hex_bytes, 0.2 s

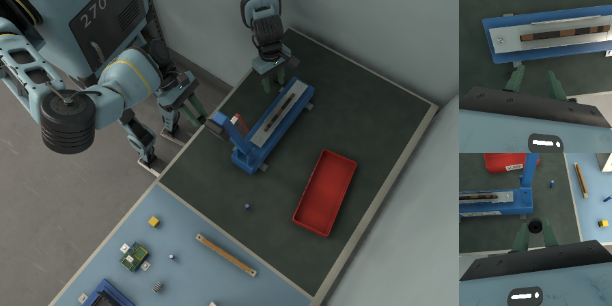R -117 879 469, 52 71 -47, -51 -18 -84, 26. L 107 965 634, 14 97 -19, -83 1 -56, 45. Base. Camera 1055, -3 92 38, 100 4 0

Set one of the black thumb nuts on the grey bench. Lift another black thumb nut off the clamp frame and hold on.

800800800800800800FF98AF8B779D7828C1987977800800800
